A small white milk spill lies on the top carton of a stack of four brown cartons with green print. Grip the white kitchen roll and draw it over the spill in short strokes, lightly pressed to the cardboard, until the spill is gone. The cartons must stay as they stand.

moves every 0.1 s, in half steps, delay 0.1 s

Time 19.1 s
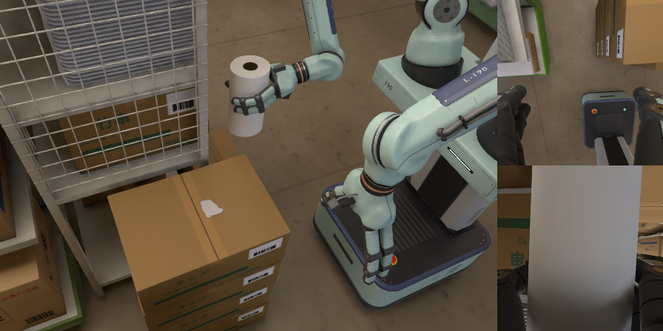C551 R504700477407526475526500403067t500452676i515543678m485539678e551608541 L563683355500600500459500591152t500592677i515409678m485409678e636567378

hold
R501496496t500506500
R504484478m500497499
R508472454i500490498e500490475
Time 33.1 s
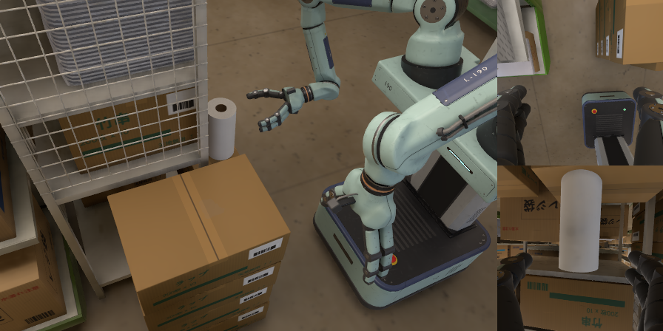C551 R526770535406525475526498403145t500416677i515583678m485583678e565671577 L563683355500600500459500591152t500592677i515409678m485409678e636567378

hold
hold
hold
hold
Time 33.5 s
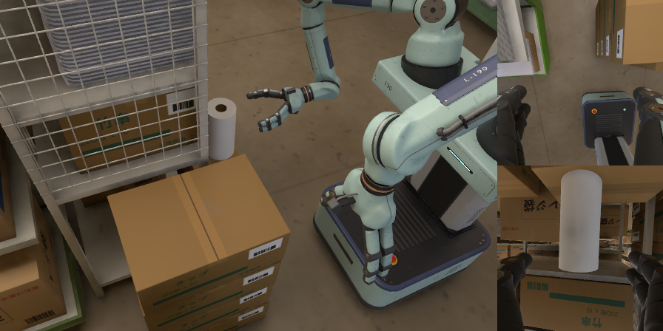C551 R526770535406525475526498403145t500416677i515583678m485583678e565671577 L563683355500600500459500591152t500592677i515409678m485409678e636567378

hold
hold
hold
hold
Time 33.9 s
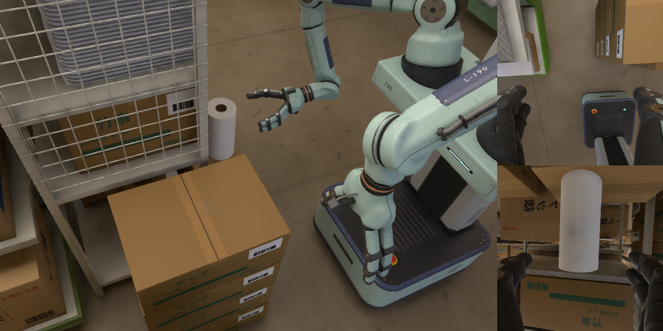C551 R526770535407525475526498403145t500416677i515583678m485583678e565671577 L563683355500600500459500591152t500592677i515409678m485409678e636567378

done
